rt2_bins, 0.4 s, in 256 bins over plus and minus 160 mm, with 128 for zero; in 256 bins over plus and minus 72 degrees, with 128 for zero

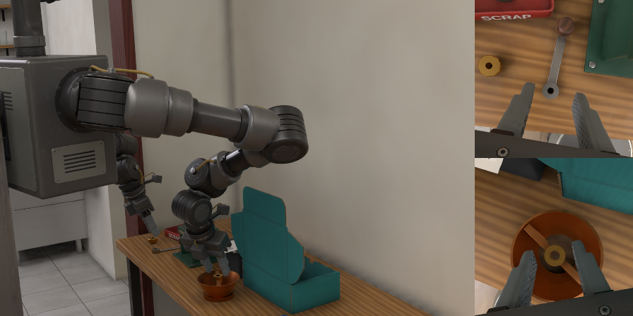R 411 -154 75, 44 13 -89, 28 -96 0, 40. L 492 233 75, 34 -12 -93, -34 -94 0, 42. Base. Camera -558 -1293 664, 67 72 -20, 73 -68 -4

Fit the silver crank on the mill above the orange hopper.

0 128 128 118 128 128 128 162 128 128 128 128 128 128 157 128 128 128
